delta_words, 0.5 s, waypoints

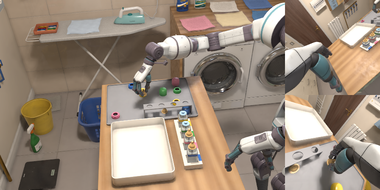R -67 1148 1559, 1 100 2, -80 2 -60, 19, tips 22 38 154, 34 76 155, 10 77 155. L 324 916 771, 0 100 -1, 99 0 -13, 119, tips 21 14 152, 30 -130 154, 6 -130 154. Base. Camera 1268, -4 60 80, 100 6 0

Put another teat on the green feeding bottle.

R right 115 up 25 near 149 ccw 3 tipright 1 close 15t500504499i500498500m500497499 L right 0 B500500500
